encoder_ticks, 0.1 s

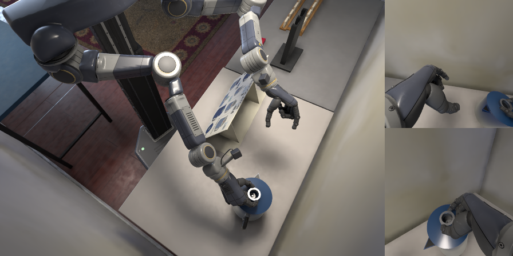R joints -49 74 107 59 -33 -24 -7, 700 10 181, 36 57 -74, 85 -53 1, 23, tips 15 21 124, 15 73 125, 7 45 63, -10 42 56, -22 42 51. L joints 60 71 -91 101 30 -56 109, 605 226 282, 43 -47 -77, -74 -67 0, 47, tips 15 -4 125, 15 -89 126, 6 -43 74, -10 -41 66, -21 -39 59. Torso joints 653. Base. Camera 761 -195 1028, -42 22 -88, 63 77 -11
1485,2895,3271,2721,1673,1778,1967,23,15,21,124,15,73,125,7,45,63,-10,42,56,-22,42,51,2725,2851,1010,3193,2392,1406,3288,47,15,-4,125,15,-89,126,6,-43,74,-10,-41,66,-21,-39,59,653,0,0,2048

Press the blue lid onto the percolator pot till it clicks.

1488,2878,3266,2708,1691,1785,1963,8,17,38,120,17,55,121,7,45,63,-11,42,57,-21,41,52,2725,2851,1010,3193,2392,1407,3288,47,15,-4,125,15,-90,126,6,-43,74,-10,-41,65,-22,-39,59,653,0,0,2048
